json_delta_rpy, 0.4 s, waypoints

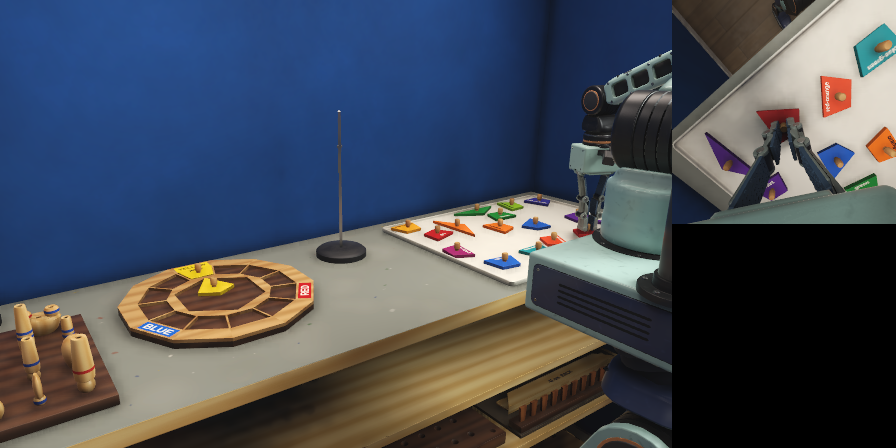R 411 -433 43, 0 0 -100, 39 92 0, 12. Base. Camera -358 744 448, 81 -51 -30, -53 -85 -2

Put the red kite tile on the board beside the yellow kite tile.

{"arm": {"position": {"x": 11.2, "y": 62.2, "z": 43.9}, "rotation": {"roll": 0.1, "pitch": 0.1, "yaw": 1.2}, "grip": 0.00}, "base": {"forward": 0.0, "left": -0.2, "turn_left": 0.0}}
